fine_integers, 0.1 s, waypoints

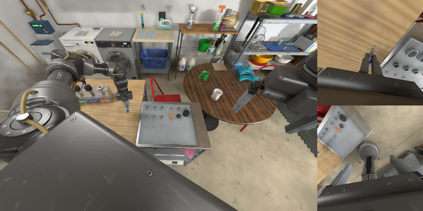R 367 -123 1358, 0 0 -100, 0 -100 0, 110. L 418 493 934, -19 -14 -97, 61 -79 0, 9. Base. Head 30 53. Camera 114 38 1592, 52 30 -80, 50 -87 0
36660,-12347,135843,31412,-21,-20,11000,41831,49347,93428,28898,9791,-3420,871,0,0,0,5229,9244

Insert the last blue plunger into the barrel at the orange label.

36700,-12320,135816,31413,-21,-12,11000,42131,49844,93732,29728,10064,-153,673,-5,0,-3,5288,9244
